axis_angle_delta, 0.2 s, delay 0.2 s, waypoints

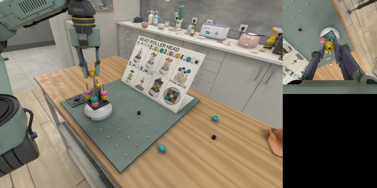R 524 52 241, 0 0 -100, -74 67 0, 26. Base. Camera 241 -349 470, 69 44 -57, 57 -82 6

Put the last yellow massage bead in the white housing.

position: -0.2 0.8 0.0; rotation: 0.58 0.57 0.59 0.4; gripper: 1.8
base: 0.0 0.0 0.0
